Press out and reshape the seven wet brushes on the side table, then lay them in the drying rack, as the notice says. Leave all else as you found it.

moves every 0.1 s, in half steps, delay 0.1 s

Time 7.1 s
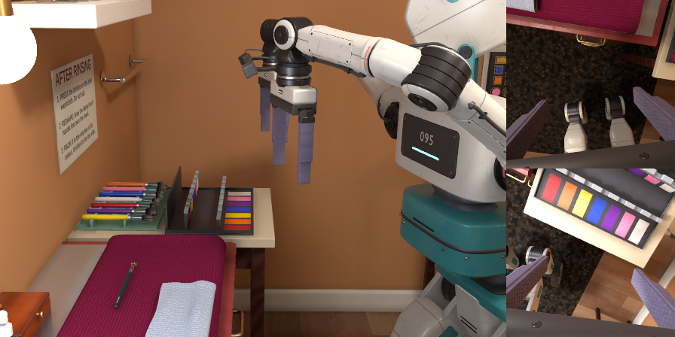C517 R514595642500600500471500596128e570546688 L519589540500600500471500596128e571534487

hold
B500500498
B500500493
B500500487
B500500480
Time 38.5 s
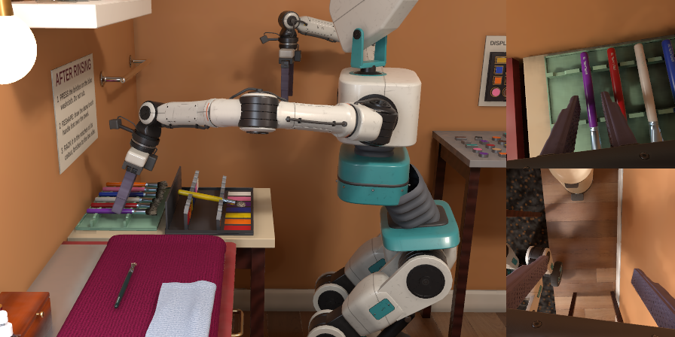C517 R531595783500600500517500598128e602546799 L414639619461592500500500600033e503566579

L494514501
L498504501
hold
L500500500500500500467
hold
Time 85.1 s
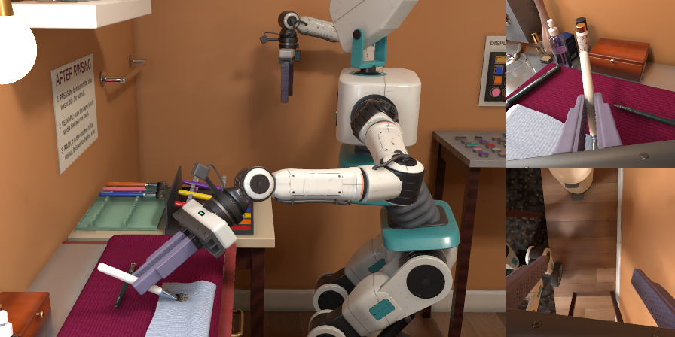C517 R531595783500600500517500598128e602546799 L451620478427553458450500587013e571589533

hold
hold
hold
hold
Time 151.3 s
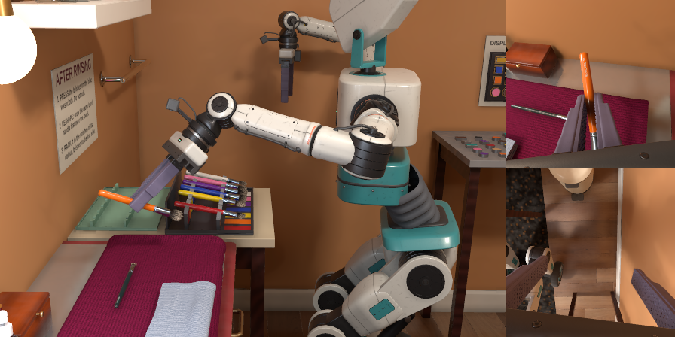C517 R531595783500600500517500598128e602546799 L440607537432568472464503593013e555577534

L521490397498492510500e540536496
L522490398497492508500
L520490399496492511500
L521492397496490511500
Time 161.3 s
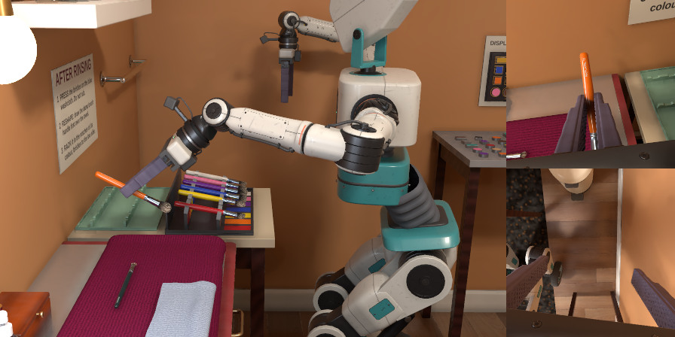C517 R531595783500600500517500598128e602546799 L433607567424565499500500600013e551575535

L561502588500502482500
L562506588500500482500e473472513
L562510588500500482500e469468515
L562514586500502482500e465468519
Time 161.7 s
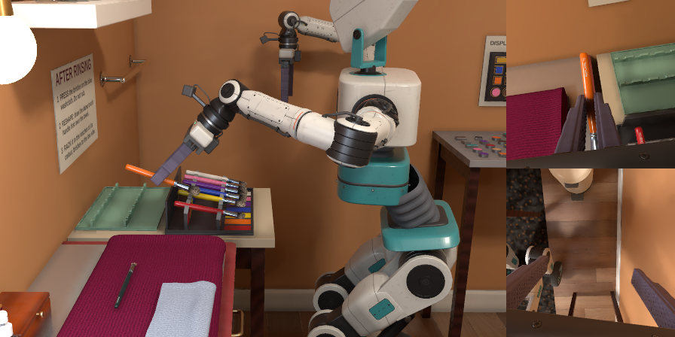C517 R531595783500600500517500598128e602546799 L446608586433574499500501600013e547571537

L562518586502502481500e462466523
L560520582501500484500e462466523
L558530574500500487500e463472525
L553540559500502491500e472484520
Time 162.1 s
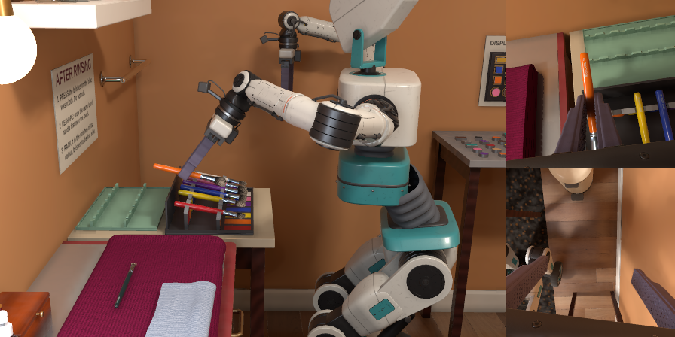C517 R531595783500600500517500598128e602546799 L460611605442582500500500600013e539564542

L540548536
L527548518503500501500
L517538507502500504500
L510522502
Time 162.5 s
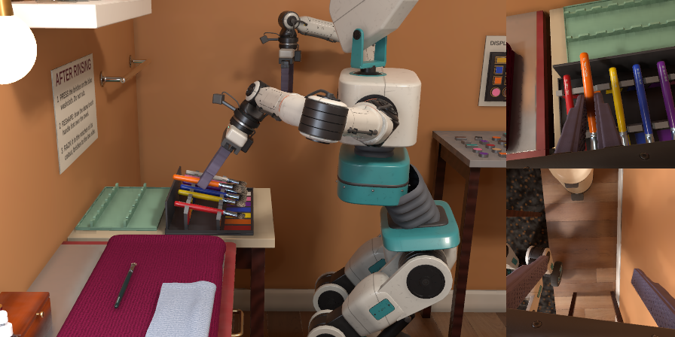C517 R531595783500600500517500598128e602546799 L469621614445583500500500600013e535563544

L504510500
hold
hold
L500516500
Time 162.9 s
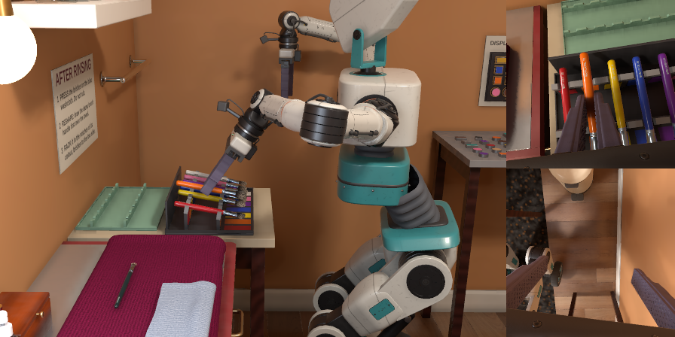C517 R531595783500600500517500598128e602546799 L470624614444583500500500600013e535564544

L500534500
L498536501
L501530502
L502524499
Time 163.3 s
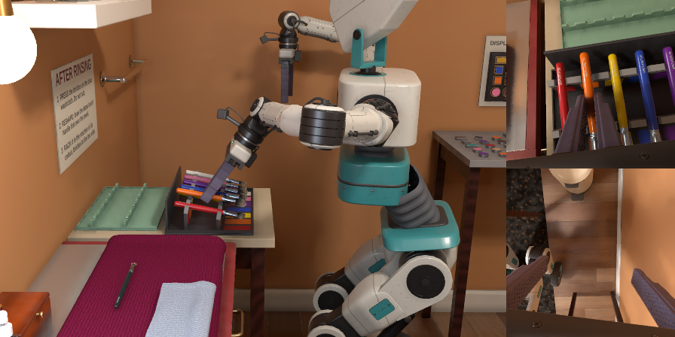C517 R531595783500600500517500598128e602546799 L470630614444583500500500600013e534566544

L500520500500500500520
hold
hold
hold
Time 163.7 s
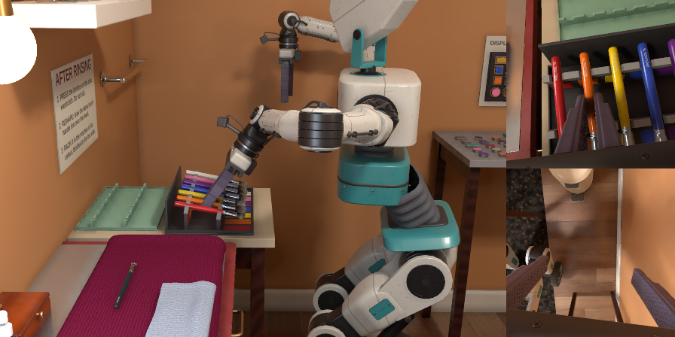C517 R531595783500600500517500598128e602546799 L470634614444583500500500600013e533567544

hold
L500500500
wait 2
L500480500
L500454500500500500540
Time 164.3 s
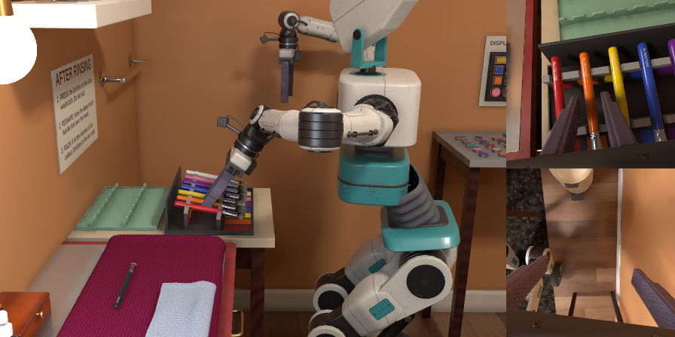C517 R531595783500600500517500598128e602546799 L470634614444583500500500600033e533567544

L503432501500500500540e509474500
L509422505500500496540
L522418514501500488540
L539420521499500480540
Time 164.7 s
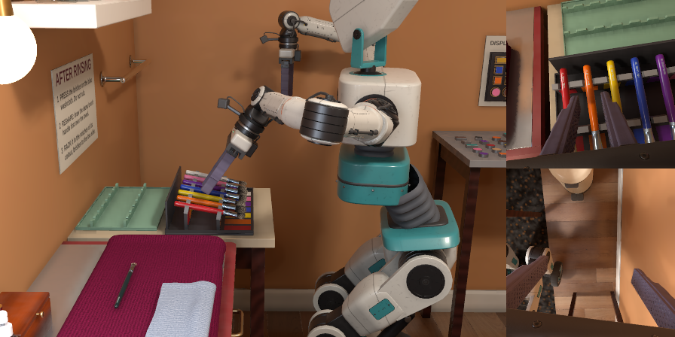C517 R531594783500600500517500598128e602546799 L471620614445583500500500600040e535562544

L553426528499500474540
L560434533499500471540e483442535
L555444531499500471540
L546454527499500476535
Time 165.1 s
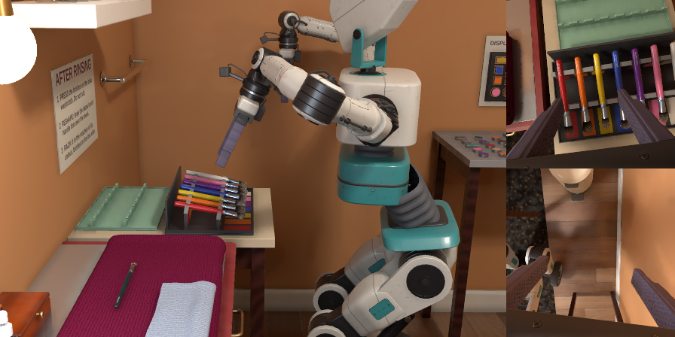C517 R531595783500600500517500598128e602546799 L482603620460592500501500600093e532551549

L534468519500500482500
L523480511499500489500
L512490506500500496500
hold
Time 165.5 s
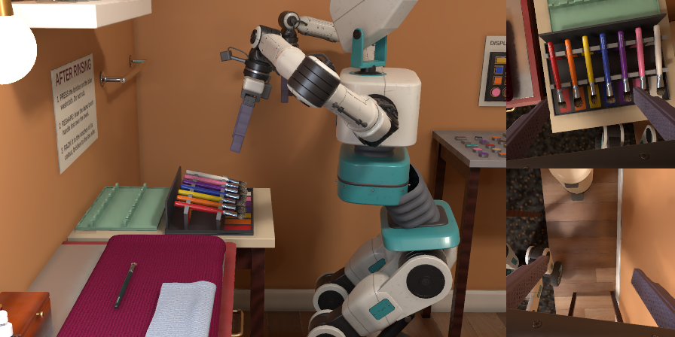C517 R531595783500600500517500598128e602546799 L490595625473596500501500600128e530545554

hold
hold
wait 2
L497500499
hold
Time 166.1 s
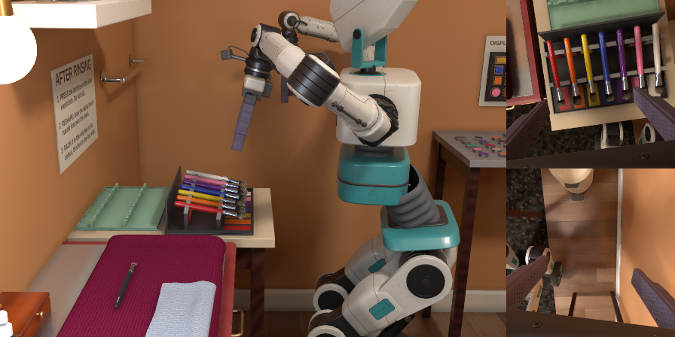C517 R531595783500600500517500598128e602546799 L490595625474597500501500600128e530545554

hold
hold
hold
hold
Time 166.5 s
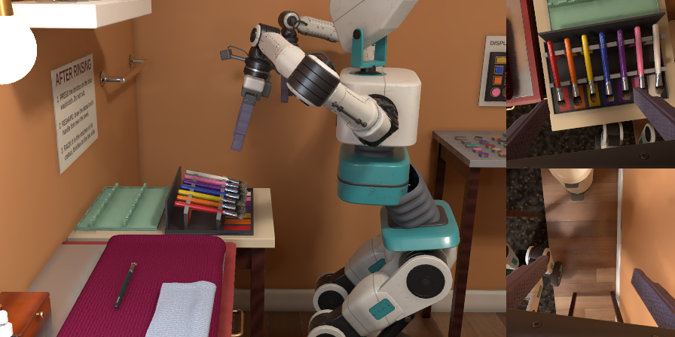C517 R531595783500600500517500598128e602546799 L490595625474597500501500600128e530545554

hold
hold
hold
hold
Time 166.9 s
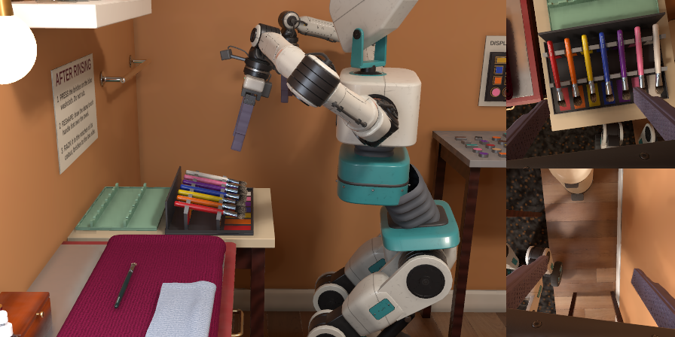C517 R531595783500600500517500598128e602546799 L490595625474597500501500600128e530545554

done
